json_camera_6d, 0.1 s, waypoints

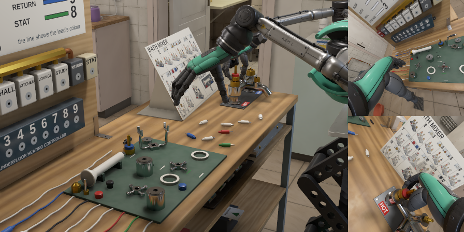R 244 -157 1860, 1 93 36, -100 0 3, 27, tips 14 25 124, 24 67 125, 7 68 125, -10 43 56, -22 42 51. L 66 -43 1139, 0 93 37, 100 1 -1, 96, tips 15 12 123, 21 -106 124, 4 -106 125, -13 -107 122, -28 -104 102. Base. Camera 648, 0 -93 -36
{"right": {"position": [0.244, -0.157, 1.860], "rotation": [-0.034, 0.362, -0.932, -0.999, -0.004, 0.035], "gripper": 0.027, "thumb": [0.014, 0.025, 0.124], "index": [0.024, 0.067, 0.125], "middle": [0.007, 0.068, 0.125], "ring": [-0.010, 0.043, 0.056], "little": [-0.022, 0.042, 0.051]}, "left": {"position": [0.066, -0.043, 1.139], "rotation": [0.016, -0.368, 0.930, 1.000, 0.008, -0.014], "gripper": 0.096, "thumb": [0.015, 0.012, 0.123], "index": [0.021, -0.106, 0.124], "middle": [0.004, -0.106, 0.125], "ring": [-0.013, -0.107, 0.122], "little": [-0.028, -0.104, 0.102]}, "base": [0.000, 0.000, 0.000]}

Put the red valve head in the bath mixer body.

{"right": {"position": [0.244, -0.158, 1.860], "rotation": [-0.406, 0.339, -0.849, -0.914, -0.145, 0.379], "gripper": 0.013, "thumb": [0.017, 0.041, 0.120], "index": [0.023, 0.060, 0.123], "middle": [0.006, 0.058, 0.122], "ring": [-0.010, 0.042, 0.056], "little": [-0.022, 0.042, 0.051]}, "left": {"position": [0.066, -0.043, 1.139], "rotation": [0.016, -0.368, 0.930, 1.000, 0.009, -0.014], "gripper": 0.096, "thumb": [0.015, 0.012, 0.123], "index": [0.021, -0.106, 0.124], "middle": [0.004, -0.106, 0.125], "ring": [-0.013, -0.107, 0.122], "little": [-0.028, -0.104, 0.102]}, "base": [0.000, -0.001, 0.000]}
